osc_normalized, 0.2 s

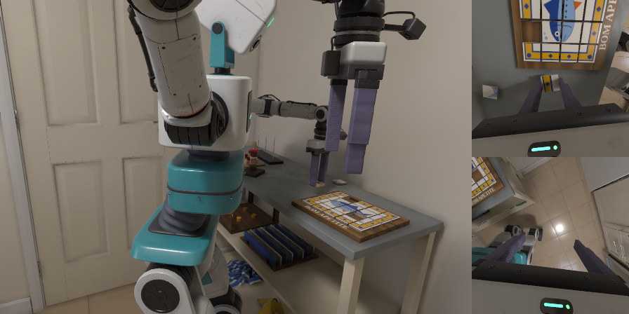R 312 -311 318, 0 0 -100, 0 -100 0, 128. L 408 310 59, -1 0 -100, -70 -72 1, 44. Base. Camera 177 -799 433, -8 96 -26, 100 9 4

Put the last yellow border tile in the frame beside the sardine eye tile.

[0.000, 0.000, 0.000, 0.000, 0.000, 0.000, -1.00, 0.290, -0.183, 0.001, 0.002, 0.002, -0.112, 0.40, 0.000, 0.000, 0.000]
